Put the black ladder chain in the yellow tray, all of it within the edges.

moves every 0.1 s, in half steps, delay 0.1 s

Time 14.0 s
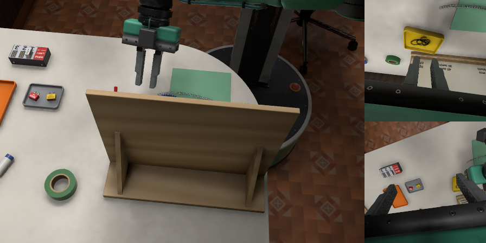C559 R450616401500600499598500478110e423565490 L485658364486579440598500478020e574586362

hold
hold
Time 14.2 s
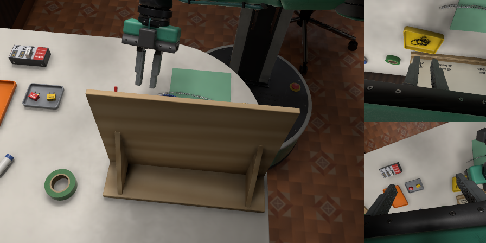C559 R450616401500600499598500478110e423565490 L485658364486579440598500478020e574586362

done
